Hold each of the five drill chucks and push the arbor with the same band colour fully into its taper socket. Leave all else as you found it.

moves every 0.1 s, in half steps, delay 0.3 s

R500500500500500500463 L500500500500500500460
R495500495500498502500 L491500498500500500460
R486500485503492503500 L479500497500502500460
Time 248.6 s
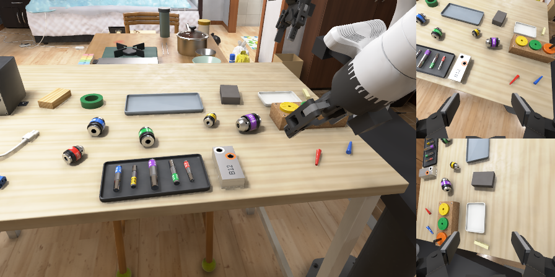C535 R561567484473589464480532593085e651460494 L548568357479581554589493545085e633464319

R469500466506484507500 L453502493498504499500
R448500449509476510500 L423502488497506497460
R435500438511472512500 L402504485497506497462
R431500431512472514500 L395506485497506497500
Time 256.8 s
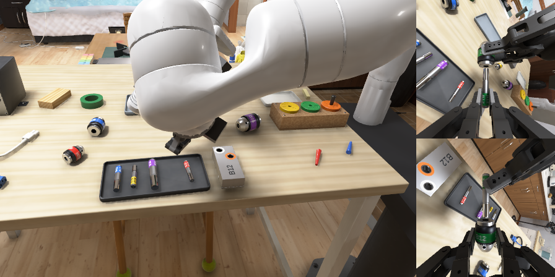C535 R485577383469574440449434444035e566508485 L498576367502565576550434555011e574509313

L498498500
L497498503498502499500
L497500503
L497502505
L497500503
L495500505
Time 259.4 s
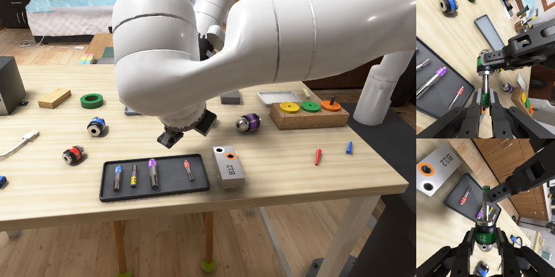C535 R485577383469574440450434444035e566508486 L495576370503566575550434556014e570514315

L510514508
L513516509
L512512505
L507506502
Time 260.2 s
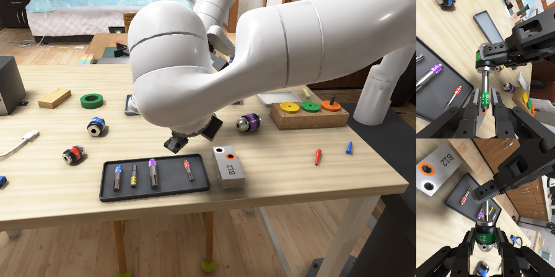C535 R485577383469574440450434444035e566508486 L498579372503566575550434556019e572511315

hold
hold
hold
hold
R501498498 L498500500
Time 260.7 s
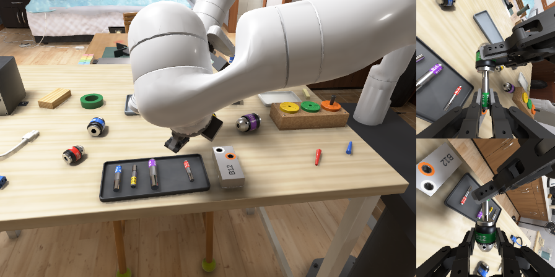C535 R485577383469574440450434444035e566508486 L497580372503566575550434556010e572511315

R510498489500498498500 L497498505
R519498479498496499500 L495494512500500502500
R533500465497494497500 L492492516503502503500
R542500454497492495500 L489490523
R548502445497488495500 L488490528503500503500
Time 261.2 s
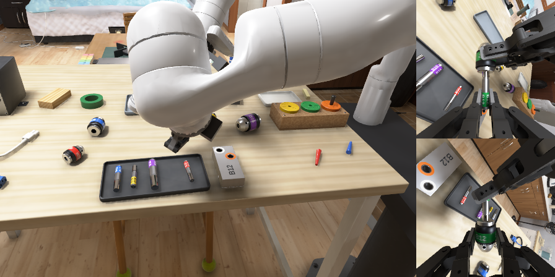C535 R485577383469574440449434444035e566508486 L497579372503566575550434556010e572511315

R553502441 L487488532
R552502444
hold
hold
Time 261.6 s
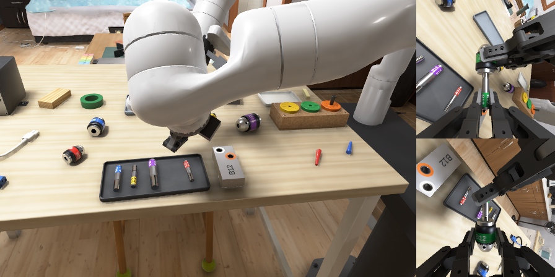C535 R486577382469574440450434444035e566508485 L497579372503565576550434555010e571512316

hold
hold
R534502463497492495500 L494492518
R523500476500496498500 L496494509500500502500
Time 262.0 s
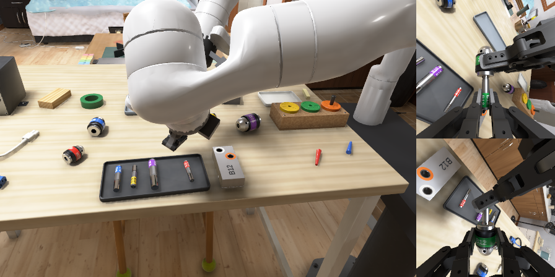C535 R487577381469574440450434444035e566507485 L496579372503565576550434555010e571512316

R510500491500498500500 L497498503
R496500507500500500500 L498502499500500500500
R484500518500502500500 L500504494500500498500
R476498529500504502500 L503506489
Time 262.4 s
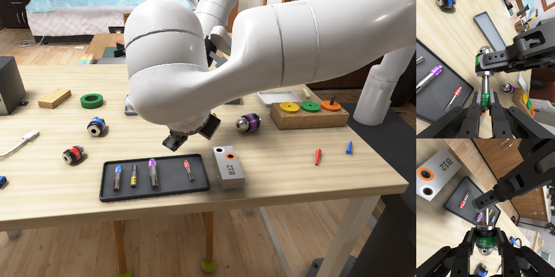C535 R487577381469574440450434444035e567507485 L497579372503565576550434556010e571512316

R475498531501506504500 L505506486498500499500
R473496531
hold
hold
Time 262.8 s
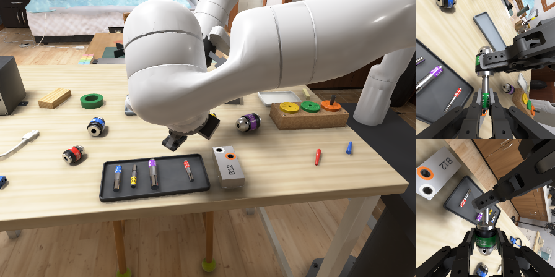C535 R486577381469574440450434444035e566507485 L496579372503565576550434556010e571512316

hold
R481496523500504502500 L505504486
R487498516 L504502491500500498500
R494498508500502502500 L501500496500500500500
R500498502500500500500 L500500498500500500518
R502498500
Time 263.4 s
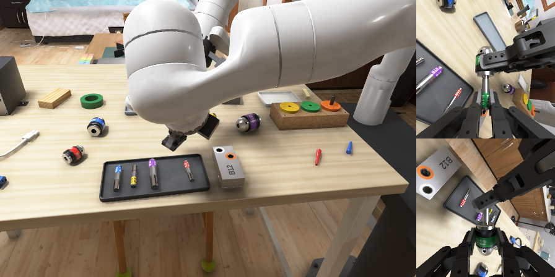C535 R486577382469574440450433444035e566508485 L496579372503566575550434556010e571513316

hold
L500500500
hold
hold
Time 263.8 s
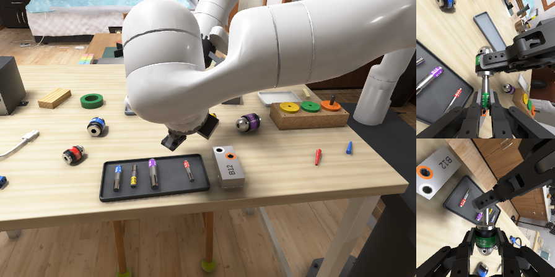C535 R486577382468574440450433445035e566507485 L496579372503566575550434556010e571513316

R499498502 L502498500
R490500509501502498500 L500492490
R481504515503508495500 L499480478500500502492
R469512524505522488500 L495466456499500504500
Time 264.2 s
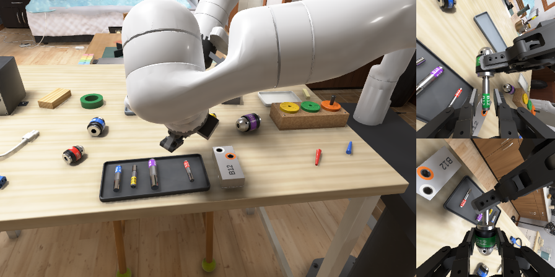C535 R486577382469574440450434444035e566507485 L496579372503566575550434556028e571513316

R464520528510534481500e506502441 L489458441498506509500
R462526530513542478500e510504417 L477474440494516526500e494518467
R464528528516546480500e510514409 L469500450490528542500e495518464
R467530525515546484500e506526416 L466514461487532548500e498516467
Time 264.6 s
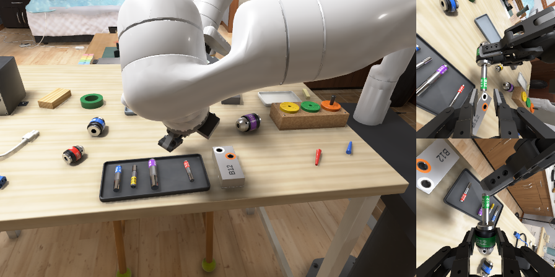C535 R482579385468577445442438448035e566508482 L496575367502566575551435556029e572512313

R473540523512540489500 L463518466485532549500e501510471
R473548525510534491500 L465522474485532547500e502508475
R475554523509526494500 L464530480484532545500e499510480
R480552511 L460538481482534546500e498514482
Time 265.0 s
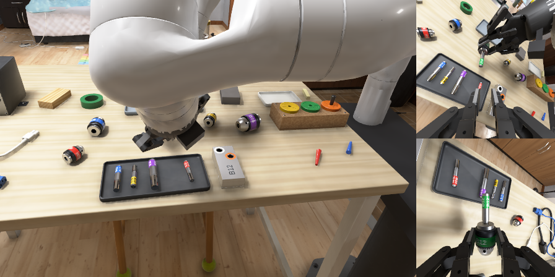C535 R474586392466587464418454466035e567513464 L489573355496571570576457548020e571516306

R486542503 L462542487482532542500e495518487
R495524503500502500500 L468542496487522530500
R498508500500502500510 L477534499492512518500
L488522503496506507500
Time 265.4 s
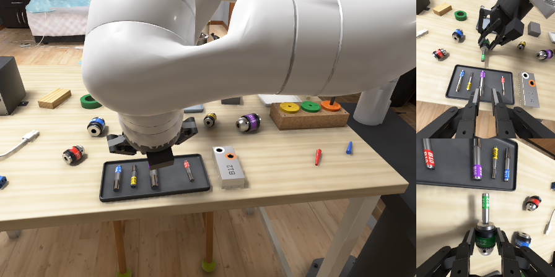C535 R469598396465590476411459479035e564524456 L480581350486577562597498525020e570521300

L495512503
hold
L500500500
hold
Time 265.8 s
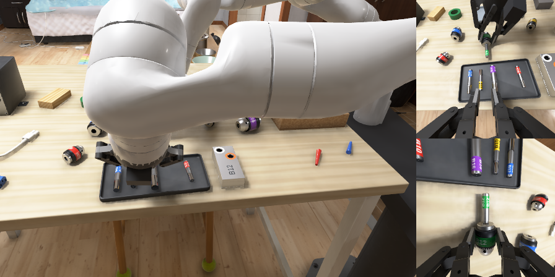C535 R468601396464590476411459480037e564524456 L476587350482578560598510516020e568523301

hold
hold
hold
R505488503 L493508504
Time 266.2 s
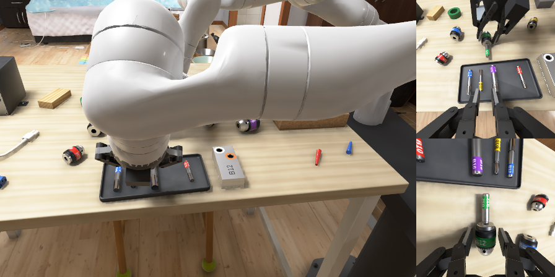C535 R468601396464590476411459480046e564524456 L476587350482578560598510516020e568523301

R510472508500500500497 L486520510
R516444515 L481544521
R528428522498500499500 L476556527
R541430531491506496500 L481546523
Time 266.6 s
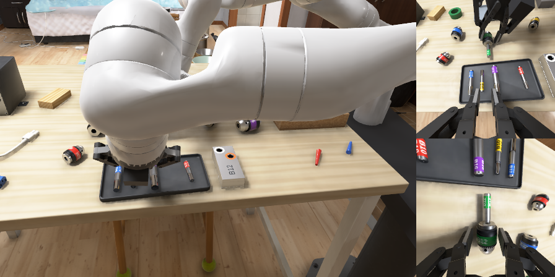C535 R469598396464590476411459480046e565521457 L474589351482578560598510516020e567526302

R549442539486510493500 L487528516500500502500
R556456544483512490500 L492516510
R562466549478516487500 L498516509
R567476553473518484500 L499508504500500500480
